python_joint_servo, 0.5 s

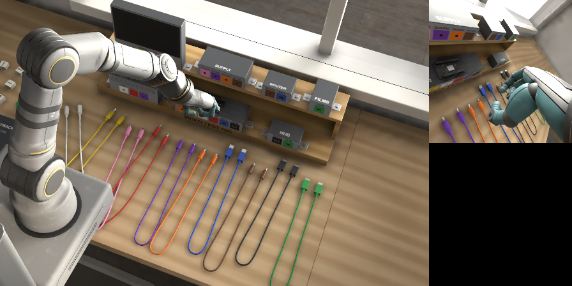R joints 5 18 -18 120 -45 24 85, 434 -209 944, 1 7 -100, 38 -92 -6, 11, tips 14 23 90, 15 56 92, 5 37 62. Torso joints 579. Base. Camera -401 -547 2160, 53 19 -83, 39 -92 4
arm.servo_j([0.089, 0.311, -0.320, 2.092, -0.778, 0.425, 1.487])
arm.gripper.move(0.011)
arm.move_thumb(0.014, 0.023, 0.090)
arm.move_index(0.015, 0.056, 0.092)
arm.move_middle(0.005, 0.037, 0.062)
torso.move(0.579)
base.move(0.000, 0.000, 0.000)

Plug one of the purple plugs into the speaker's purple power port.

arm.servo_j([-0.280, 0.507, -0.519, 2.183, -1.100, 0.436, 2.286])
arm.move_index(0.014, 0.056, 0.092)
arm.move_middle(0.006, 0.037, 0.063)
